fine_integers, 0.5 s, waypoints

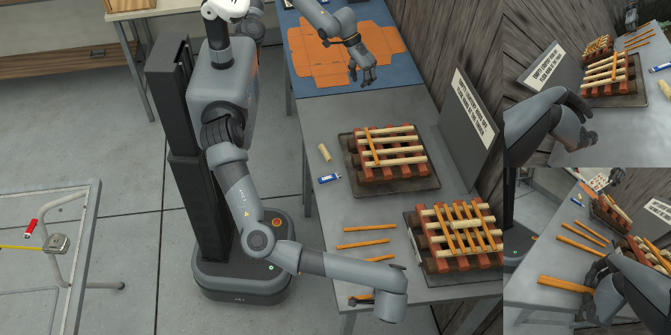R 528 -458 819, 0 0 -100, 15 99 0, 2, tips 18 32 107, 25 57 109, 6 44 75, -13 40 67. L 462 267 1004, 1 0 -100, -77 63 -1, 25, tips 17 -26 124, 25 -67 125, 6 -68 124, -13 -40 67. Base. Camera 350 -1026 2100, -15 61 -77, 99 14 -9
52751,-45800,81862,2430,31284,65,185,1751,3200,10710,2482,5669,10867,560,4401,7465,-1309,4007,6654,46237,26670,100410,-13405,28309,-114,2467,1668,-2618,12359,2534,-6711,12470,560,-6759,12425,-1309,-4000,6652,0,0,0

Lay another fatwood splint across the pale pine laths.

52688,-45049,84252,2430,31308,60,6,1846,3821,10467,2482,5136,10574,560,4409,6939,-1313,4013,6183,46333,26574,100401,-13360,28344,-12,2494,1684,-2686,12361,2507,-6721,12468,560,-6701,12422,-1326,-4004,6579,0,1,-1
